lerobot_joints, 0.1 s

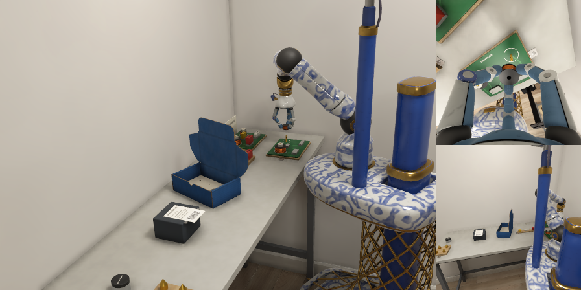R joints -36 45 -70 106 47 65 78, 487 -104 949, -1 0 -100, -65 -76 1, 30, tips 0 -21 146, 20 11 146, -20 12 146. Torso joints 528. Base. Camera -850 1481 1691, 70 -61 -37, -67 -74 -6
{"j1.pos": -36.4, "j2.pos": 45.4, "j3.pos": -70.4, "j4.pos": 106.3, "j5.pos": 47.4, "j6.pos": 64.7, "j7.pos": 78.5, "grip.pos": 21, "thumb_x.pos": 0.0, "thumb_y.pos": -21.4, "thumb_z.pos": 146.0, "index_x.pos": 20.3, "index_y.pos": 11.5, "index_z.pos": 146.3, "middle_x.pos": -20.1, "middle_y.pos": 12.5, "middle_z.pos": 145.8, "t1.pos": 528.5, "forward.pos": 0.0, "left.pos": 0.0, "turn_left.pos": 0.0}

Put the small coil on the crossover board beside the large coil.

{"j1.pos": -33.0, "j2.pos": 47.6, "j3.pos": -67.8, "j4.pos": 106.5, "j5.pos": 50.2, "j6.pos": 62.1, "j7.pos": 75.5, "grip.pos": 10, "thumb_x.pos": 0.0, "thumb_y.pos": -3.3, "thumb_z.pos": 137.7, "index_x.pos": -3.4, "index_y.pos": -2.3, "index_z.pos": 132.8, "middle_x.pos": 3.4, "middle_y.pos": 0.0, "middle_z.pos": 132.1, "t1.pos": 529.1, "forward.pos": 0.0, "left.pos": 0.0, "turn_left.pos": 0.0}
